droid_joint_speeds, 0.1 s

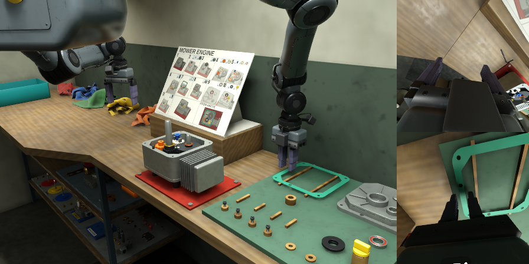R joints 74 41 -124 64 -44 7 -31, 500 -406 43, 0 0 -100, -50 -87 0, 26. L joints 40 -7 25 59 -78 -111 61, 590 229 193, 0 0 -100, 0 -100 0, 94. Torso joints 658. Base. Camera -512 -499 521, 88 34 -34, 34 -94 -4

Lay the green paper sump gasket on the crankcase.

[-0.07, -0.05, 0.00, -0.10, 0.04, 0.03, -0.02, 0.72, 0.00, 0.00, 0.00, 0.00, 0.00, 0.00, 0.00, 0.00, 0.000, 0.000, 0.000, 0.00]
